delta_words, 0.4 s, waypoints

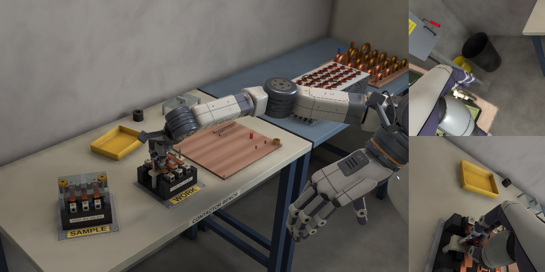R -110 818 1206, -3 100 5, -50 -6 86, 5, tips 15 35 124, 24 54 126, 6 57 126, -10 42 58, -21 41 53. L 212 514 602, 0 100 0, 99 0 17, 96, tips 15 12 123, 21 -106 124, 4 -106 125, -13 -107 122, -28 -104 102. Base. Camera 904, 2 51 86, 100 -3 0

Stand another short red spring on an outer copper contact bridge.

R right 0 open 15t500493500i500511500m500507500r500498503l500499502 L right 0 B500500500
